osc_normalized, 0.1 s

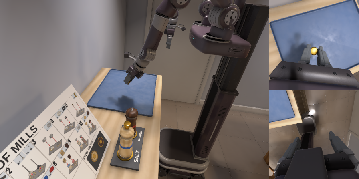R 265 -212 1064, 0 0 -100, 0 -100 0, 94. L 485 248 959, 44 -25 -86, -49 -87 0, 24. Base. Camera 347 1103 1431, 9 -85 -52, -98 -16 8

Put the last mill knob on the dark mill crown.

[0.000, 0.000, 0.000, 0.000, 0.000, 0.000, -1.00, -0.049, 0.140, 0.041, 0.000, 0.003, 0.089, 1.00, 0.000, 0.000, 0.000]
